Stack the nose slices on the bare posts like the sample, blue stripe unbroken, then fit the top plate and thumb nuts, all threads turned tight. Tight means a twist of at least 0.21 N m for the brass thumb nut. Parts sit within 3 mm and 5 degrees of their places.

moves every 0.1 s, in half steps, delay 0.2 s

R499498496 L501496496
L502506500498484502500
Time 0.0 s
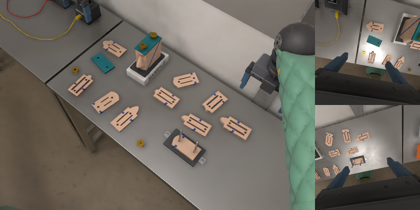C560 R577666351500600500576500435110e558631227 L432686454500600500576500435110e313650414

L506522508492456506500
L514546518484428509500e550502515
L524566528478406507460e555508519
L533586536476394505460e552522522
L538600541475388500477e548536525
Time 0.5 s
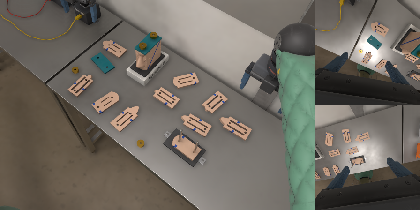C560 R577666351500600500576500435110e558631227 L435695458498599489597500477089e319651416

L543610547475386494500e535548526
L542612549476388488500e521554525
L541610546483404486500e510570527
L535608545489424487500e512580527
L527592533494456490500e519566523
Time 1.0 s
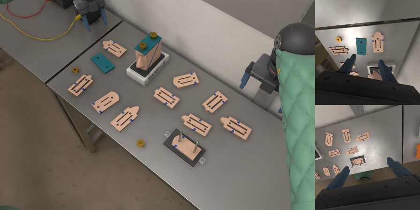C560 R577666351500600500576500435110e558631226 L445723471521594475574501567066e323662421

L518568521499482494500e527540516
L508542508
L502524500
L500508498500500500500
hold
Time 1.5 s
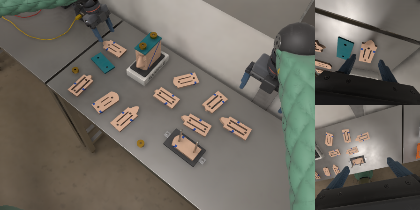C560 R577666351500600500576500435110e558631226 L449740476530593478560500580066e324671424

R500498498
hold
hold
L499496496
hold
L498510498
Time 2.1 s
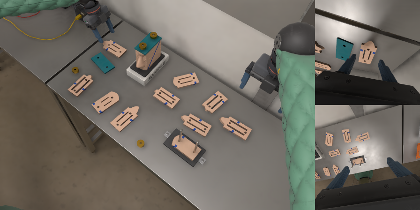C560 R577666351500600500576500435110e558631227 L450741476530593477560500580066e324672424

L500530498
L498546498
L498552498e521524509
L500544498502500498500e523520509
L501532496e521514507
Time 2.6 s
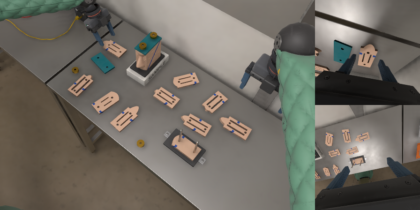C560 R577666351500600500576500435110e558631227 L449748476530593477560500580066e324675425

L501514496e521512507
hold
hold
hold
hold
